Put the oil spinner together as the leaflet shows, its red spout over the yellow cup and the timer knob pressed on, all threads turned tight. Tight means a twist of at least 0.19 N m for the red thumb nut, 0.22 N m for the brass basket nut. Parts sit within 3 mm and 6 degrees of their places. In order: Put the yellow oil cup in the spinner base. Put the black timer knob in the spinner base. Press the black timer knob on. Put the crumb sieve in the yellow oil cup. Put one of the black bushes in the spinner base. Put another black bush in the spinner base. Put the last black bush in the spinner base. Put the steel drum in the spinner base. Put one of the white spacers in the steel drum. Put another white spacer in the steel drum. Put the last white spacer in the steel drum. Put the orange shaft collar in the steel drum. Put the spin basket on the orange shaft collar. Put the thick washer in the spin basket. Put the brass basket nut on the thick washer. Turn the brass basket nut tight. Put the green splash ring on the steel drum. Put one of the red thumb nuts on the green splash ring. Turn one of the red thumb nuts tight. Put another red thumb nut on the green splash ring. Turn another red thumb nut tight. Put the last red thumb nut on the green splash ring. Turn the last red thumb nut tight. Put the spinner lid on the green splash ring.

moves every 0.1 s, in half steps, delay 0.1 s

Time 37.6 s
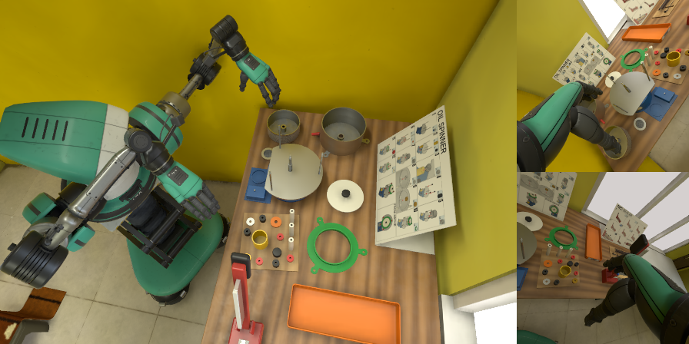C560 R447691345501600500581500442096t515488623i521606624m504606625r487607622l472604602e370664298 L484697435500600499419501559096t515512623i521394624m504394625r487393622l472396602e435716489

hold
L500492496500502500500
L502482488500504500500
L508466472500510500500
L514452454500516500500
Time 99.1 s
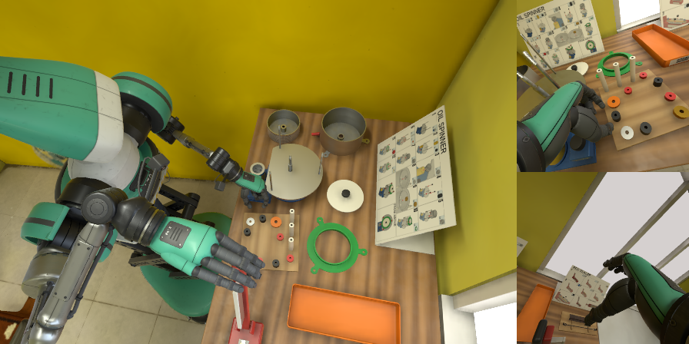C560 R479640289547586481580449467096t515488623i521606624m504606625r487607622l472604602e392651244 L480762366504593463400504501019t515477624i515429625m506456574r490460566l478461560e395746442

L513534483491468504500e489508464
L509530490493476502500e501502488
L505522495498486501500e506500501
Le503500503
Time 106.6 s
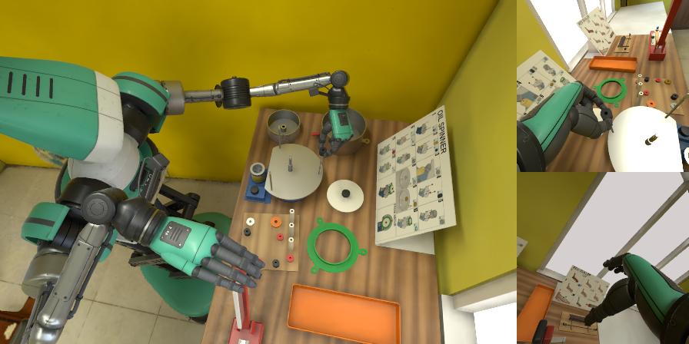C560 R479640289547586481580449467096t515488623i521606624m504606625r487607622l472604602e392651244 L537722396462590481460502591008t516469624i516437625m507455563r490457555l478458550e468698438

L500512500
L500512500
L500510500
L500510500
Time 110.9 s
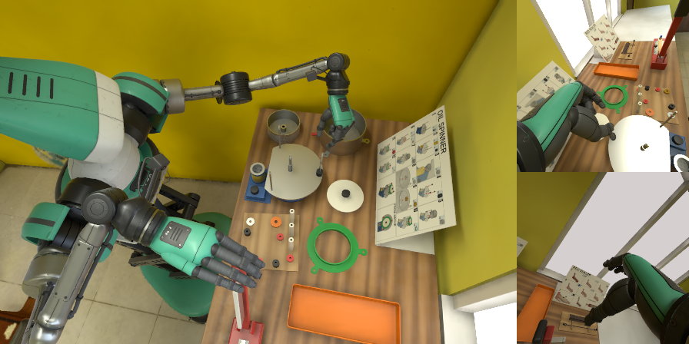C560 R479640289547586481580449467096t515488623i521606624m504606625r487607622l472604602e392651244 L535702395463591479454501589019t515477624i515429625m506457574r490459566l478460559e469694440

L445418465500488500500
L429446455500490500500
L418486448500490502500
L413516445500488502500
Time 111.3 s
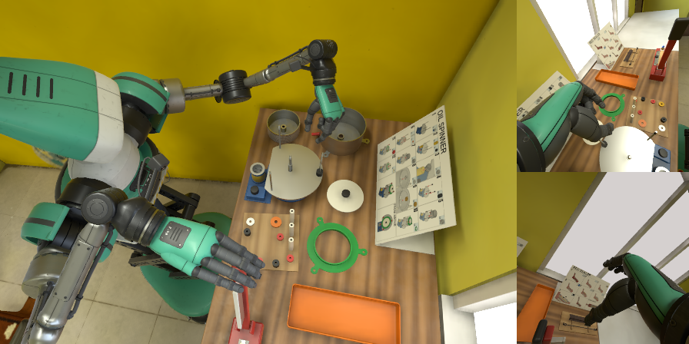C560 R479640289547586481580449467096t515488623i521606624m504606625r487607622l472604602e392651244 L523688387465591477447501585019t515477624i515429625m506456574r490460566l479461560e467695443

L413546445500488502500
L419562446500490502500
L424576450500490502500e453560529
L428582453500488502500e451556529
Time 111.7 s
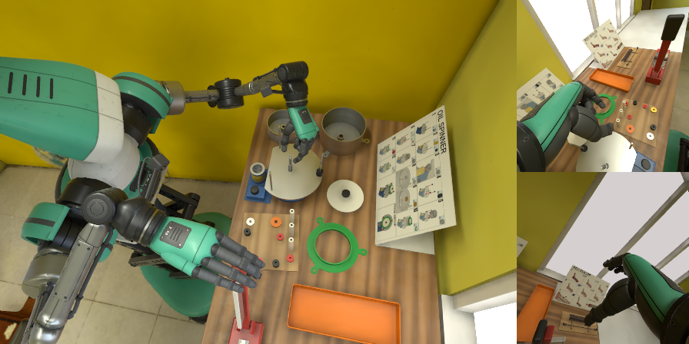C560 R479640289547586481580449467096t515488623i521606624m504606625r487607622l472604602e392651244 L507697376467591475440501580019t515477624i515429625m506456574r490460566l479461560e461707448

L431586455500488502500
L432590458500490500500
L436590459500490500500
L440592462500488500500
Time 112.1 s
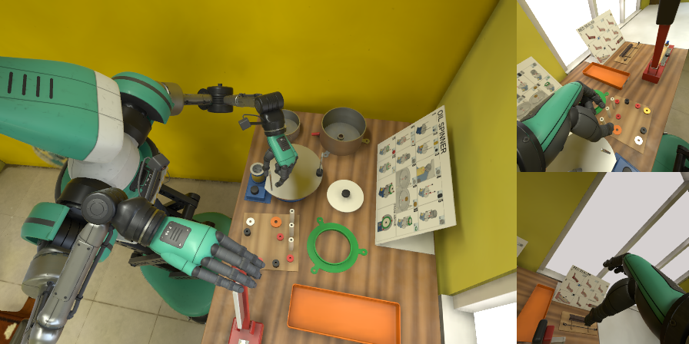C560 R479640289547586481580449467096t515488623i521606624m504606625r487607622l472604602e392651244 L493715366469591472434500575019t515477624i515429625m506456574r490460566l479461560e450718453

L442596462500488500500
L443598465498488500500
L447600466498490500500
L448600468500490500500
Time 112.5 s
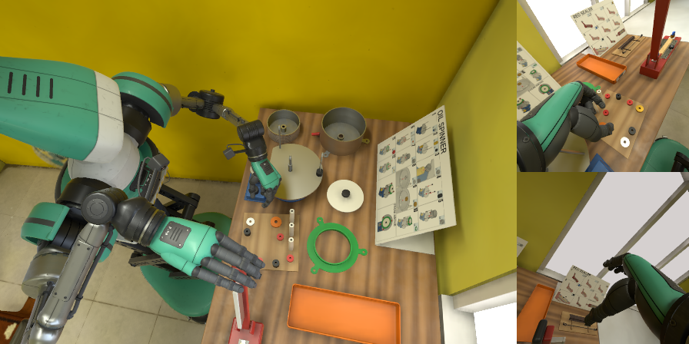C560 R479640289547586481580449467096t515488623i521606624m504606625r487607622l472604602e392651244 L482734358471591469427501569019t515477624i515429625m506456574r490460566l479461560e439727456

L452602469500488500500
L457604473500488500500
L464604478500488500500
L471596482500490500500
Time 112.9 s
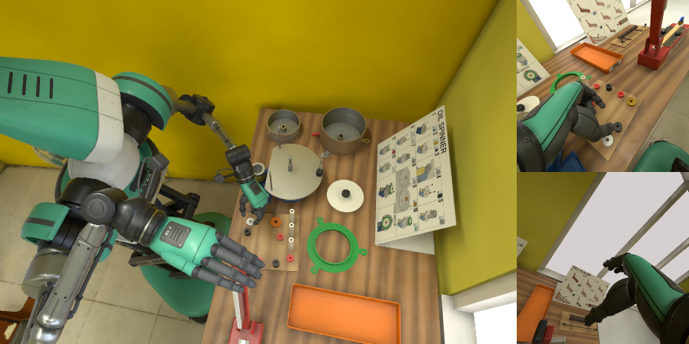C560 R479640289547586481580449467096t515488623i521606624m504606625r487607622l472604602e392651244 L473756352473590467422500563019t515477624i515429625m506456574r490460566l479461560e428734456

L482574489500492500500
L491548494
L497522497500498498500
L498508500
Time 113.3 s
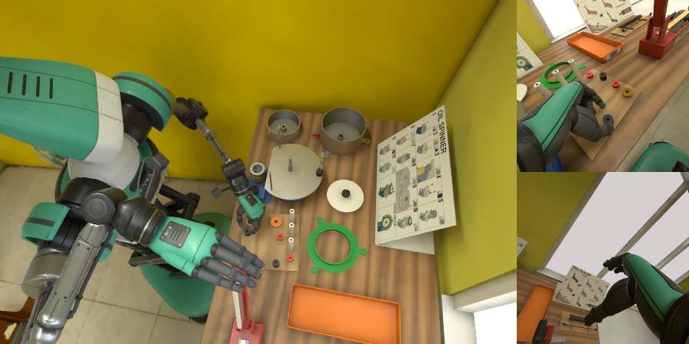C560 R479640289547586481580449467096t515488623i521606624m504606625r487607622l472604602e392651244 L470769350475590465419500559019t515477624i515429625m506456574r490460566l479461560e420738454

hold
hold
hold
L502512500
L502524500
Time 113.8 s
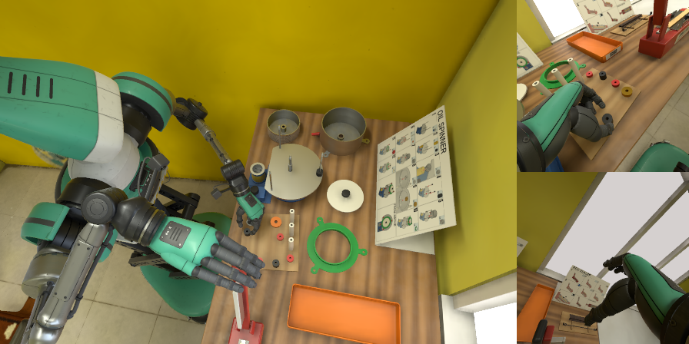C560 R479640289547586481580449467096t515488623i521606624m504606625r487607622l472604602e392651244 L470770350475591465419500559019t515477624i515429625m506456574r490460566l479461560e419738454

L500532502
L500530502
L500520500
hold
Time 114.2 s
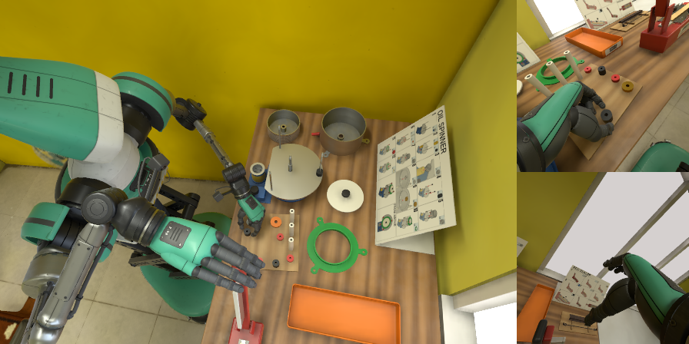C560 R479640289547586481580449467096t515488623i521606624m504606625r487607622l472604602e392651244 L471776350475591466419500559019t515477624i515429625m506456574r490460566l479461560e418738454

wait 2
Lt500495500i500504500
hold
Lt500495500i500504500
Lt500496500i500504500
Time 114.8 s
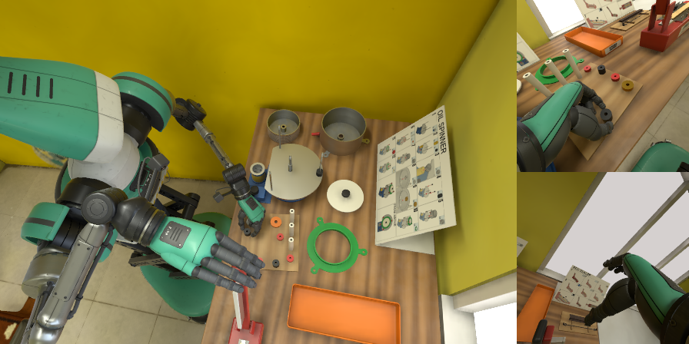C560 R479640289547586481580449467096t515488623i521606624m504606625r487607622l472604602e392651244 L471776350475591465419500559015t515474624i515432625m506456574r490460566l479461560e418739454

Lt500496500i500504500
Lt499496500i500505500
Lt499500500i500501500
Lt500494498i501506498r500500499l500500499
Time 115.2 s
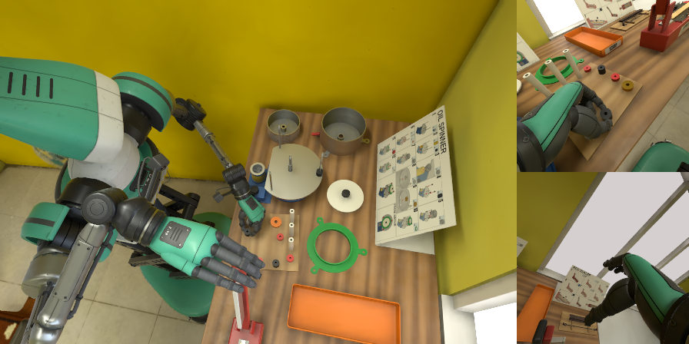C560 R479640289547586481580449467096t515488623i521606624m504606625r487607622l472604602e392651244 L471776350475591465419500559009t515470625i515435626m506456574r490460566l479461560e418739454

Lt501488496i502512496m500500497r500500497l500500497
Lt502483494i502516494l501500497
L498494500t502484495i502515495m500500497r500500497
L498486500i502515495m500500497r500500497l501499497
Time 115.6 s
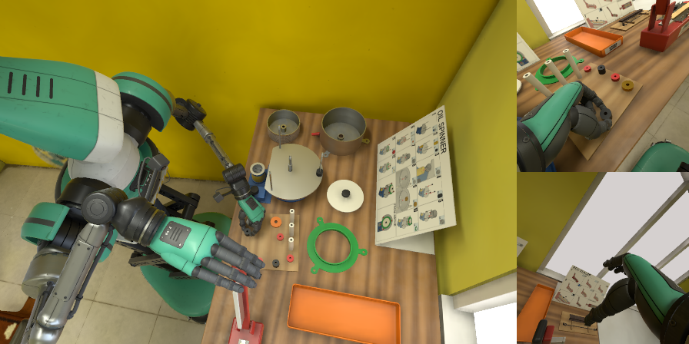C560 R479640289547586481580449467096t515488623i521606624m504606625r487607622l472604602e392651244 L471776350475591465419500559007t515469624i515437625m506456572r490460564l479461557e418739454

L500478502m500500497r500500497
L501474502t502484495m500500497r500500497l500500498
L500480500m500500497r500500497l500500498
L500488500
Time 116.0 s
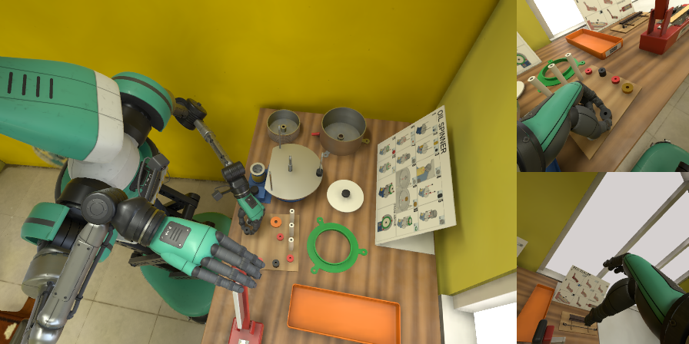C560 R479640289547586481580449467096t515488623i521606624m504606625r487607622l472604602e392651244 L470773350475591466419500559007t515469624i515437625m507456568r490460560l479460554e419738455

Lm500500497r500499498l500499498
hold
hold
L500484500m500499498r499499499l500499499
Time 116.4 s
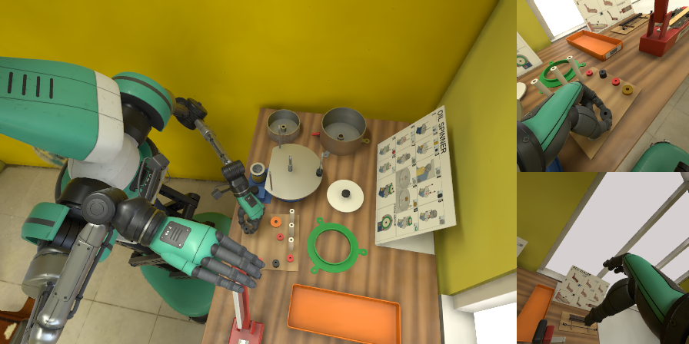C560 R479640289547586481580449467096t515488623i521606624m504606625r487607622l472604602e392651244 L470771350475591466419500559007t515469624i515437625m507456565r490460558l479460552e419738455

L501464502498502501500
L504432507498506500500
L507410512500508500500r500499499l500499499
L510394519500510500500
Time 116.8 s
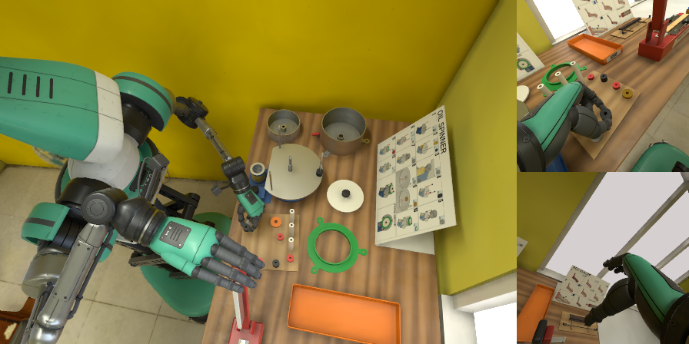C560 R479640289547586481580449467096t515488623i521606624m504606625r487607622l472604602e392651244 L471764351475590465420501560008t515469624i515437625m507455563r490459557l478459551e421737456

L511390528500510502500
L517390537500510500500
L521394547500510500500
L526402558500510500500
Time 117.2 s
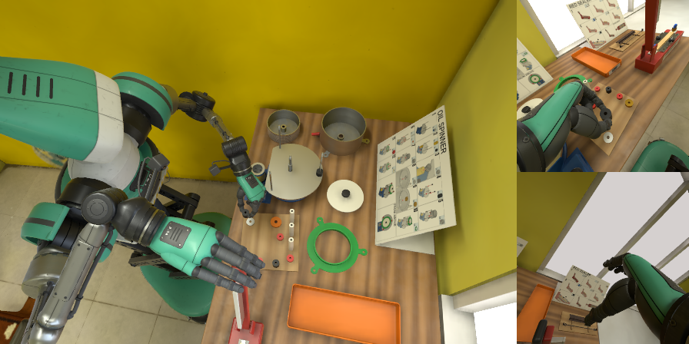C560 R479640289547586481580449467096t515488623i521606624m504606625r487607622l472604602e392651244 L473743356473590467424501565008t515469624i515437625m507455563r490458556l478458551e430731459

L530408568501512502500e527462525
L536418575501512502500
L539426582500510502500
L543438589500510500500
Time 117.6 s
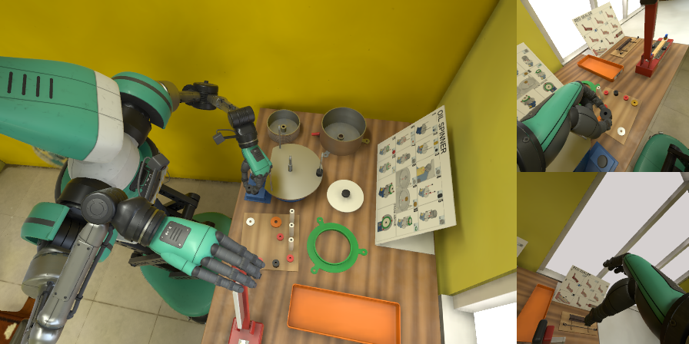C560 R479640289547586481580449467096t515488623i521606624m504606625r487607622l472604602e392651244 L478724369470590469429501571008t515469624i515437625m507455563r490458556l478458551e435723464

L544446596500510500500
L546456601500510502500
L548466603500510502500
L550478604500510500500
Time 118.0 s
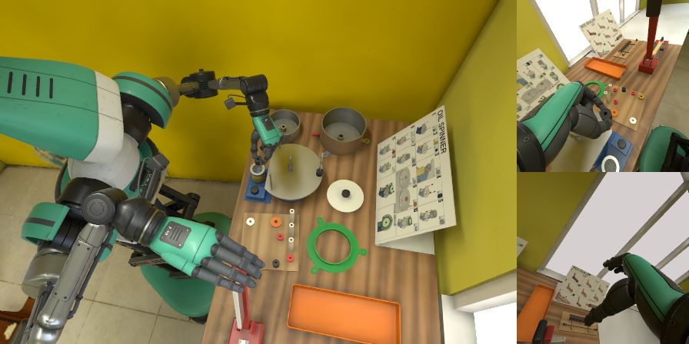C560 R479640289547586481580449467096t515488623i521606624m504606625r487607622l472604602e392651244 L486713389469590471434502575008t515469624i515437625m507455563r490458556l478458551e435716471

L550486604500510500500
L549500606502510500500
L548512603502510500500
L541530591502510500500
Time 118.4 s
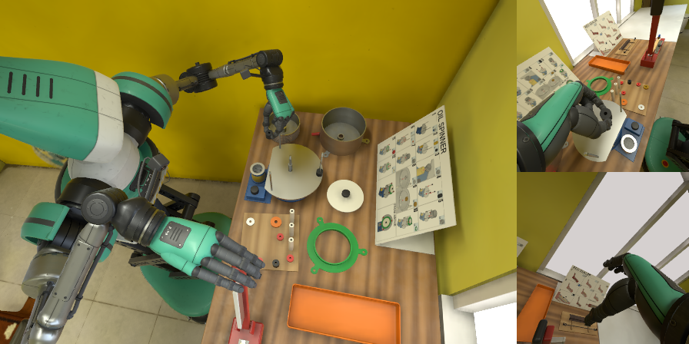C560 R479640289547586481580449467096t515488623i521606624m504606625r487607622l472604602e392651244 L495710410467590472440502580008t515469624i515437625m507455563r490458556l478458551e434711474

L533542572500508500500
L521544547
L512534524502502500500
L504518507
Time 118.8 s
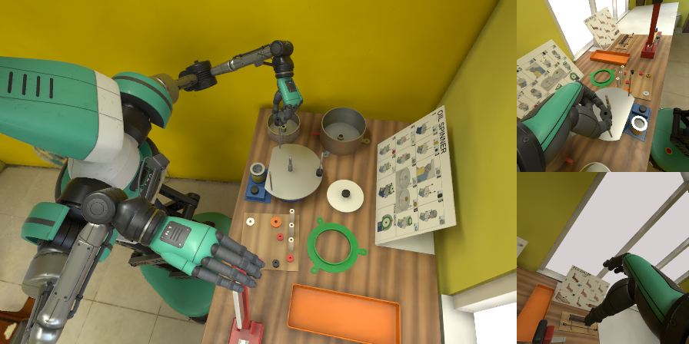C560 R479640289547586481580449467096t515488623i521606624m504606625r487607622l472604602e392651244 L502717425465590474444503583008t515469624i515437625m507455563r490458556l478458551e433710475

hold
hold
L500500500
hold
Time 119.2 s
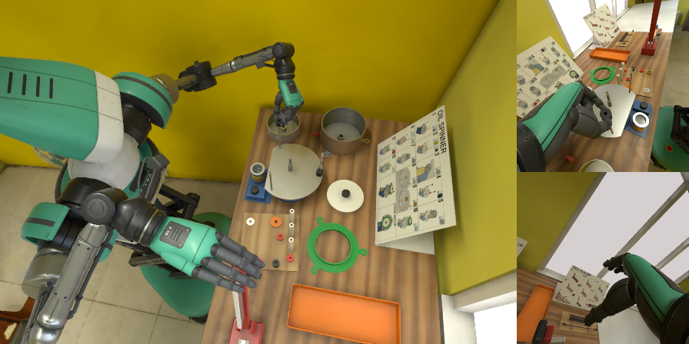C560 R479640289547586481580449467096t515488623i521606624m504606625r487607622l472604602e392651244 L503719426465590475444502583008t515469624i515437625m507455563r490458556l478458551e433711475

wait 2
L500502500
L500506502
L500508502
L500510500
L500510500
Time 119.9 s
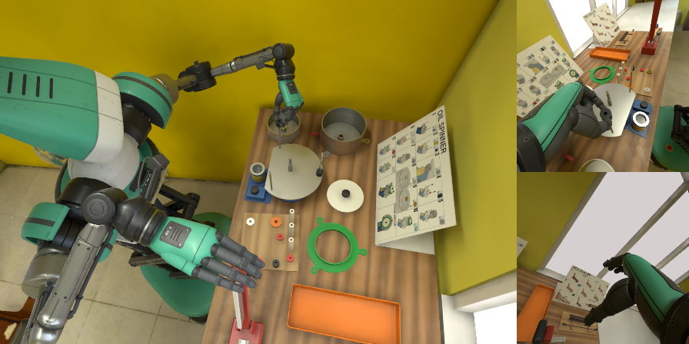C560 R479640289547586481580449467096t515488623i521606624m504606625r487607622l472604602e392651244 L503720426465590475444502583008t515469624i515437625m507455563r490458556l478458551e433711475

L498510500
L500510500
L500510500
L500510500
